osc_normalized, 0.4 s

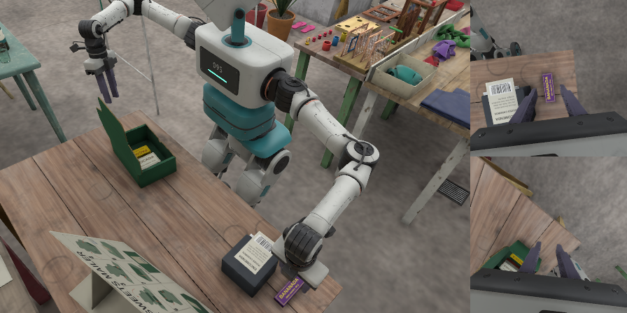R 398 -341 942, 1 18 -98, -85 -52 -10, 40. L 367 601 887, -21 -1 -98, -7 100 0, 59. Base. Camera 774 745 1722, -50 -50 -71, -75 66 6

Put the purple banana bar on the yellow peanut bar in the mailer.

[0.000, 0.000, 0.000, 0.000, 0.000, 0.000, 0.38, -0.007, -0.006, -0.357, 0.000, 0.009, -0.014, 0.18, 0.000, 0.000, 0.000]
